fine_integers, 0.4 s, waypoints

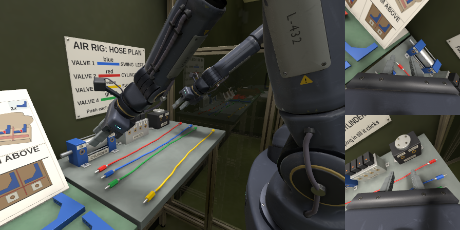R 557 -209 138, 74 -3 -67, -27 -93 -26, 42. L 552 261 140, 71 24 -66, 59 -72 37, 37. Base. Camera 140 531 320, 50 -83 -26, -85 -52 1
55663,-20913,13822,-27075,5343,-12088,4193,55237,26071,14031,25525,11436,12570,3659,0,0,0

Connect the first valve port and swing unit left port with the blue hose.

55868,-23041,12164,-27639,9627,-11511,2796,55673,24721,12723,25646,14476,12104,2760,-3,-5,1
